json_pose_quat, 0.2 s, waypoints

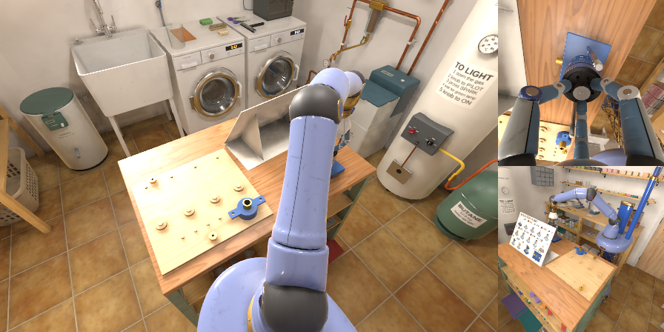R 432 -448 137, 1 0 -100, -98 21 -1, 34, tips 0 -26 147, 23 12 147, -19 13 146. Base. Head -29 49. Camera 9 113 755, 58 -32 -75, -48 -88 0
{"arm": {"position": [0.432, -0.448, 0.137], "rotation": [0.005, -0.630, 0.777, -0.003], "gripper": 0.034, "thumb": [0.000, -0.026, 0.147], "index": [0.023, 0.012, 0.147], "middle": [-0.019, 0.013, 0.146]}, "base": [0.000, 0.000, 0.000], "head": [-0.499, 0.849]}

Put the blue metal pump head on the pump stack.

{"arm": {"gripper": 0.038, "thumb": [0.000, -0.027, 0.147], "index": [0.024, 0.014, 0.147], "middle": [-0.022, 0.014, 0.146]}}
